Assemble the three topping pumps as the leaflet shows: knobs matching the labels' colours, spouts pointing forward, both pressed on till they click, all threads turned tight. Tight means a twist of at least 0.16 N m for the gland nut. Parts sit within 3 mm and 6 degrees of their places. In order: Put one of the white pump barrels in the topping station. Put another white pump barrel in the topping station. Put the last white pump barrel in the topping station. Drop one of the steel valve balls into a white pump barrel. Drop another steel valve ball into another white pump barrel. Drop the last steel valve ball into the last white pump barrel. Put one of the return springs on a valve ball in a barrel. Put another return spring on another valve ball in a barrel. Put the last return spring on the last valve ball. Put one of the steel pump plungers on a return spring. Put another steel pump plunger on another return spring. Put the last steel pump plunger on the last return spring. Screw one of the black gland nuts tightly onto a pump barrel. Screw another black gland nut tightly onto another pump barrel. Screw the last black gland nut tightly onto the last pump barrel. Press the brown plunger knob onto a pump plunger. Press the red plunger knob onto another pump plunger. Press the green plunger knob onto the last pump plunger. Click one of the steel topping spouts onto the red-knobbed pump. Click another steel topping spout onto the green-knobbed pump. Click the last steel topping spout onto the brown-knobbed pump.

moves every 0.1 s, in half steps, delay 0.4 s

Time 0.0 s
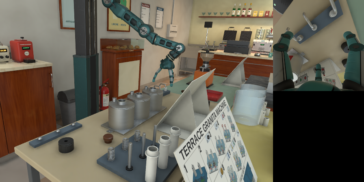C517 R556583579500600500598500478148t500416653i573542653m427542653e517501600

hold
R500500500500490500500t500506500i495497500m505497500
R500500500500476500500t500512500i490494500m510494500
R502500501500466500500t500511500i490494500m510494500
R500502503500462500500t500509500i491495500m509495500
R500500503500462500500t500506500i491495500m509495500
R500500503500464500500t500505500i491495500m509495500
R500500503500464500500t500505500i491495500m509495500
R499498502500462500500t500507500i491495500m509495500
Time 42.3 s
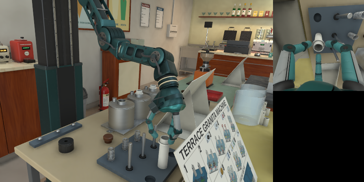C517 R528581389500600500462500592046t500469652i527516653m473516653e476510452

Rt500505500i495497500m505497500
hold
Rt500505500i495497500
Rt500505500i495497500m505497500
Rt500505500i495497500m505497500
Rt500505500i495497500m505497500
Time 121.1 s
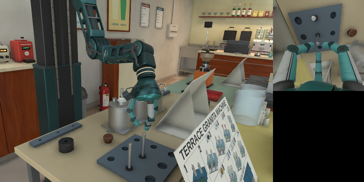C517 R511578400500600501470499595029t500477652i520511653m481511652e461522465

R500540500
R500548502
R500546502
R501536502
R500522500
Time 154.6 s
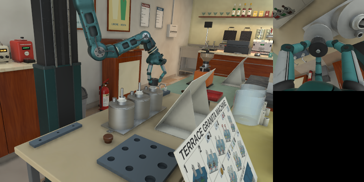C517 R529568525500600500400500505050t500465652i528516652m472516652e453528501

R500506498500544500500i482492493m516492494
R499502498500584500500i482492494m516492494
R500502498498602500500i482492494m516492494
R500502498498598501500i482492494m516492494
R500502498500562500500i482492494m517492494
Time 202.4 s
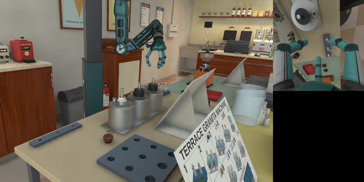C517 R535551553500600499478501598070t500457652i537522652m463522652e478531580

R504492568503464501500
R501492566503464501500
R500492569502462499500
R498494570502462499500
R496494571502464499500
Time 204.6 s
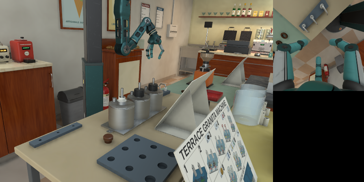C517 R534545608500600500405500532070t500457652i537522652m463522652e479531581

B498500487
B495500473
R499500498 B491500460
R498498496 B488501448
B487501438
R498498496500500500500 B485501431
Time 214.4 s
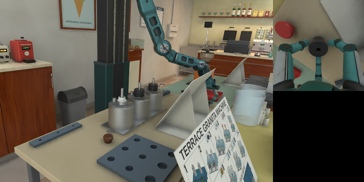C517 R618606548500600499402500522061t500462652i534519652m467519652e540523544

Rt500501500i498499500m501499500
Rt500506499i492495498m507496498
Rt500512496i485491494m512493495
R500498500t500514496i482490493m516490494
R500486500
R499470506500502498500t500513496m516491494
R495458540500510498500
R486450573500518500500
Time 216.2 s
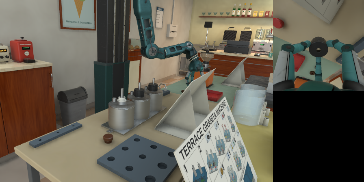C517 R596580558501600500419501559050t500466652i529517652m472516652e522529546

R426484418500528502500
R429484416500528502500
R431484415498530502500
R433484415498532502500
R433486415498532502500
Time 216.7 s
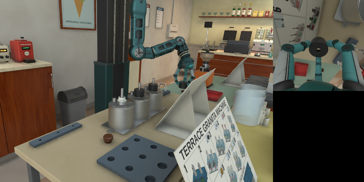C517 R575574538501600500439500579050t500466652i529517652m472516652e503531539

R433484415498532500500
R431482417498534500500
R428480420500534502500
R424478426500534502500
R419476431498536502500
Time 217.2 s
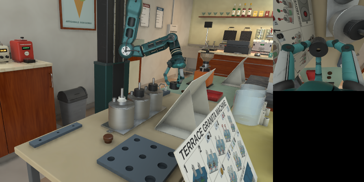C517 R557569515501600500464500593050t500466652i529517652m472516652e489529542

R414476436498536502500
R409476441498534502500
R406478444498530502500
R406480446500528502500i484490494m515490494
R405484448499528504500i484490494m515490494
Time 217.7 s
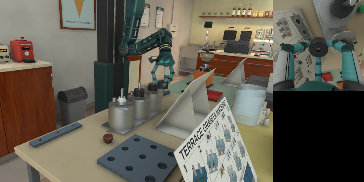C517 R537563495501600501496500600050t500466652i529517652m472516652e488528553

R404486446499528504500i484489494m515490494
R404488444500526502500i484489494m515490494
R404488444500526502500i485489494m515490494
R404492444500526502500i485489494m515490494
R411496447500524502500i485489494m515490494
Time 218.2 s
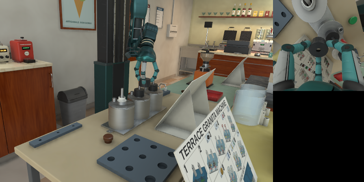C517 R512558481501600500524499597050t500466652i529517652m472516652e500529556

R446512465500514502500i485489494m515490494
R480530487i485489494m515490494
R498538500i485489494m515490494
R502536500i485489494m515490494
R502522498498500502500i485489494m515490494
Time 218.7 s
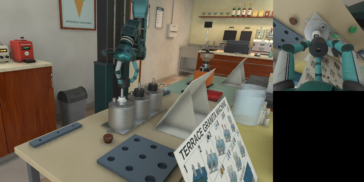C517 R488556467501600500546499589050t500466652i529517652m472516652e505531540

Ri485489494m515490494
Ri485489494m515490494
R498500500i485489494m515490494
Ri485489494m515490494
R502502498i485489494m515490494
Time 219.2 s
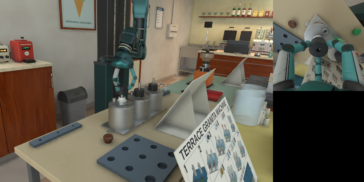C517 R487564466500600500546500589050t500466652i529517652m472516652e505531542

R505506497i485489494m515490494
R503508497i485489494m515490494
R500510498i485489494m515490494
R500510500i485489494m515490494
R500508502i485489494m515490494
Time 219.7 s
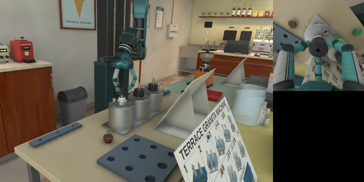C517 R487564466500600500546500589050t500466652i529517652m472516652e505531543

R500508502i485489494m515490494
R500508500i485489494m515490494
Ri485489494m515490494
Ri485489494m514490494
R500500500i485489494m514490494
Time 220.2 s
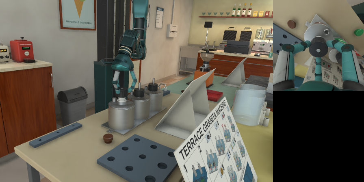C517 R487567466500600500546500589050t500466652i529517652m472516652e505531543

Ri485489494m514490494
R500504500i485489494m514490494
R500520500i485489494m514490494
R500534500i485489494m514489494
R500530500i485489494m514489494
R500516500500508500500i485488494m514489494
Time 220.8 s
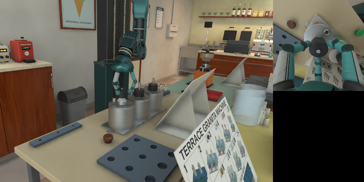C517 R487568466500600500546500589050t500466652i529517652m472516652e505531544

R500506500500544500500i485489494m515489494
R498504500500584500500i485489494m515489494
R498504500502602500500i485489494m515489494
R498504498502600500500i486489494m515489494
R498504498500564500500i486489494m515489494
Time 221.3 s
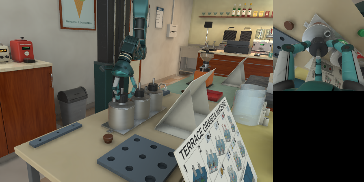C517 R488574466500600500551500586050t500467652i529517652m471517652e506531545

R498502500500524500500i485489494m515489494
Ri485489494m515489494
Ri485489494m515489494
Rt500509497i489491496m511491496
Rt500503499i496497499m504497499
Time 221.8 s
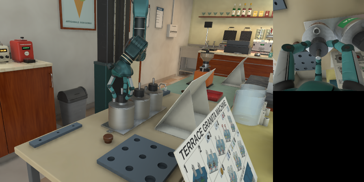C517 R488574466500600499595500530050t500467652i529517652m471516652e505531536

Rt500499500i501500500m499500500
R498504500500496498500t500499500m499501500
R498508500500490498500t500498500i501501500m499501500
R500510500500488500500t500498500i502501500m498501500
R498508498500490500500t500494500i505503500m495503500
R497504485500494500500m495503500
R505502470
R542500460
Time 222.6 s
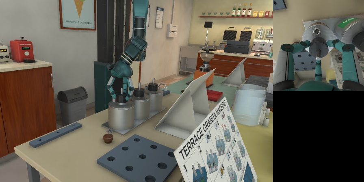C517 R487575466501600500594500533054t500465652i531518652m469518652e505531536

R572498463
R533500507i493496499
R475502564i496498500
R459500601i499499500
R470500608t500504500
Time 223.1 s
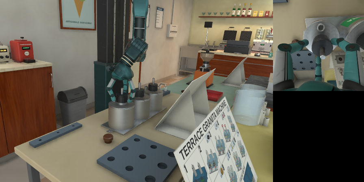C517 R490576461500600500593499538071t500459652i542524653m464521652e505531532

R471500537t500509500
R458500448t500503500
R439500408
R425500413t500499500m508496499
R483502455m511494499
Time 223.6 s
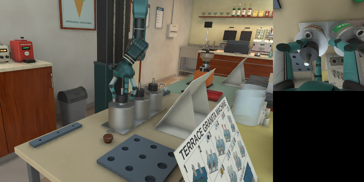C517 R489576475501600500593500538068t500457652i535520652m464521652e505531547

R563498494m504498500
R608496496m501500500
R612496478
R548498505i490494499
R478504554i496498500
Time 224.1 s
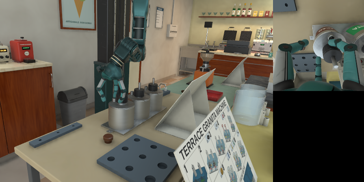C517 R479576460501600501593499538066t500459652i535520652m464521652e504531532

R452502594
R463502611i501500500
R470500542t500509499
R463498453t500503499
R441500407
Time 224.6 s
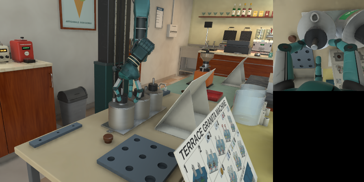C517 R494576463499600499592501538068t500454653i535520652m465520652e505531536

R425502407t500499500
R480502450m511494499
R559498493m504498500
R607494497m501500500
R615494481
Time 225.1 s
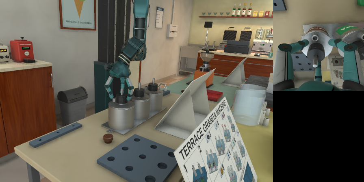C517 R483576467501600499592500539072t500460652i536521652m456526653e505531538

R552498505i490494499
R478504552
R451504591i499499500
R461504610t500505500
R470500544t500509499
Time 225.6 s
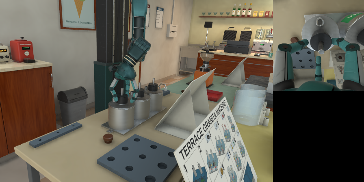C517 R494575461500600499592500538068t500459652i539523653m465520652e505530531

R463496455t500504500
R442500409t500501500
R425500407t500499500
R479502448m512493499
R558498490m505497499
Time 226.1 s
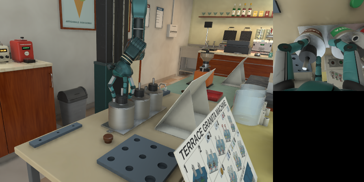C517 R487576476501600499593499538066t500458653i535520652m464521652e505531547

R607494497m501499500
R620494476
R581498469i489494499
R530504478i495497499m499501500
Ri499499500
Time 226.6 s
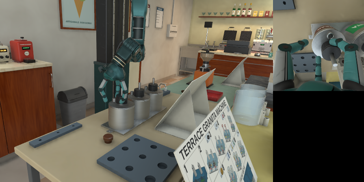C517 R482576461501600502592499538071t500459652i542524653m465520652e504531533

R489500502
R491498514i501501500
R476498544
R455500574
R456502595
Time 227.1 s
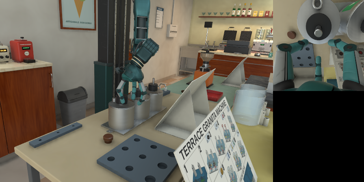C517 R499576456500600500593500538065t500459652i534520652m465520652e506530528

R469502600t500506499
R470500532t500509499
R458500450t500503500
R438500410
R424498409t500499500m507496499
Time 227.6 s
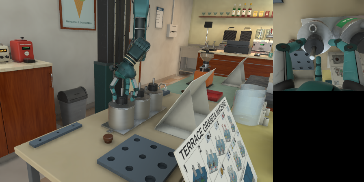C517 R490576470500600499593500538071t500452653i535520652m464521652e505531542

R481502449t500499500m512493499
R560500487m505497500
R606496495m501499500
R625496483
R562498506i489494499m499501500
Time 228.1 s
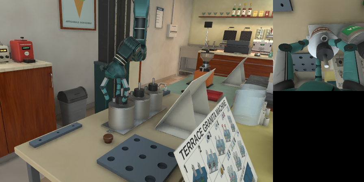C517 R479576463501600500592500538068t500460652i536521652m461523653e504531533

R486504552502502500500
R455504590i498499500
R454504615
R459500554t500510499i501501500
R459496462
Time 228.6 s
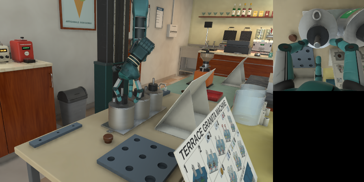C517 R496575462499600499592501538067t500459652i537521652m465520652e505531532

R443498409t500501500
R425498397
R473504437m513493498
R544502485m507496499
R559496528m502499500
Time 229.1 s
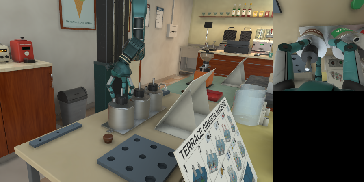C517 R486576475502600501592498540070t500459652i536521652m458524653e505531543

R555496539i497498500m499500501
R543498528
R525500510
hold
hold
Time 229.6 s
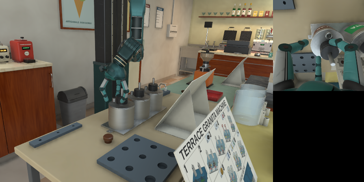C517 R481576462501600501592499539067t500459652i538522652m466520652e504531535

R482502496t500501500i498499500m503498500
Rt500499500i496498500m505497500
Ri496498500
Ri496498500m505497500
Ri496498500m500500499
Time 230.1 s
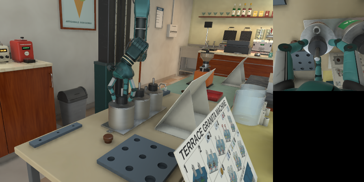C517 R488576465500600500592500538066t500458652i535520652m464521653e505531537

R497502497i496498500m499501500
Ri496498500
Rt500502499i497498499m503498499
Rt500508499i490494497m510494497
Rt500513497i483490494m518490494
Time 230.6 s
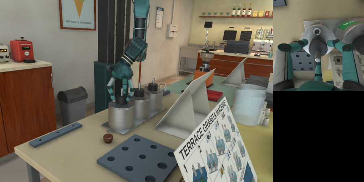C517 R488576466500600500593500538059t500458652i531518652m470518653e505531537

Rt500515496i480488492m521488492
Rt500510497
hold
Rt500507498
Ri480489492
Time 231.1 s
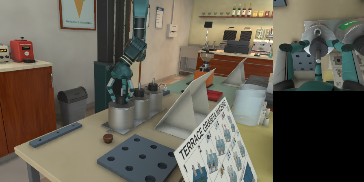C517 R487576466500600500593500538052t500465651i529517652m471517652e505531537

hold
hold
R497498497500512500500
R497498497500524500500
R497498497500530500500
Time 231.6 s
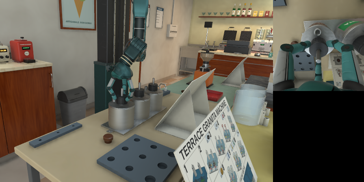C517 R487576466500600500592500538050t500467651i529517652m471517652e505531537

R497498497498532502500i481490492m519490493
R495498495498534502500i482490492m519490492
R495498495500532500500t500509497i483491492m520489492
R497498495500522500500t500508498i482490493
hold
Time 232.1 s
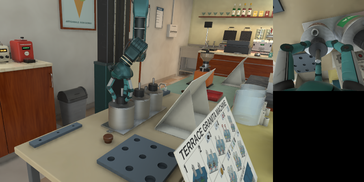C517 R488576466501600500597499523050t500466651i528516652m471517652e505531535

Ri481490492m520489492
Ri481490492m519490492
R495500497t500511496i478488490m522488490
Rt500515495i473486487m527485487
R495498497500506500500t500516494i472485486m527485486
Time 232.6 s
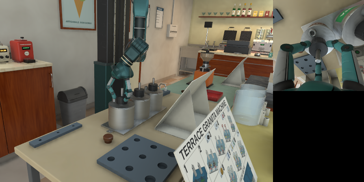C517 R488576466500600500600500508050t500466651i528516652m472516652e505531532

R495498497500512500500i472485486m527485486
R495500497500520500500i472485486m527485486
R495498497500526500500i472485486
R494498499500526500500
R494498499498518502500
R495498497
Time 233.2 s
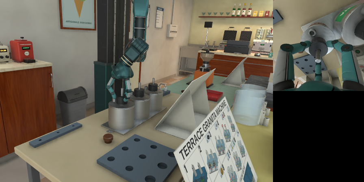C517 R488576466500600500600500505049t500466651i528516652m472516652e505531531

R495498497500508500500
R495498497500508500500
hold
Rt500513496i480489491m521489491
Rt500504499i493496498m507496498
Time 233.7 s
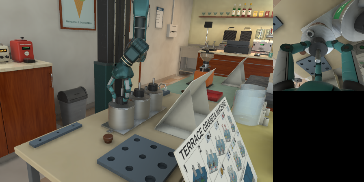C517 R488576466500600500600500493049t500466651i528516652m472516651e505530530

R493496496t500499500i501500500m499500500
Rt500499500
R497492497t500498500i501500500m499500500
R498468500t500497500i500500499m499501500
R501446494500500500500t500493501i504502500m494503500
R515458471500488500500i506504500m493504500
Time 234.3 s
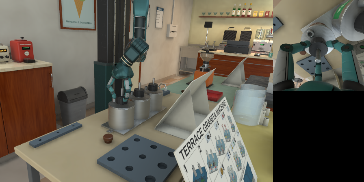C517 R488576466500600500600500492052t500465651i529517652m471517652e505530529

R526482440500476500500
R523508415500470500500
R512526400500470500500
R487536401500468500500
R463542410500468500500t500499500
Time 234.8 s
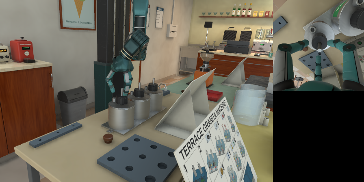C517 R488567463500600499600500494063t500459652i534520652m466520652e505530525

R446556429498468500500
R440572446498466500500
R451586464498466500500
R464592478496470499500
R479582491496476501500
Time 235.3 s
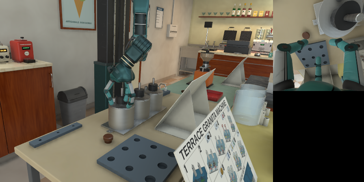C517 R488574438500600501597500523069t500458652i537522652m463521652e505525508

R490564498498480502500
R496536501498488502500
hold
R500502502
hold
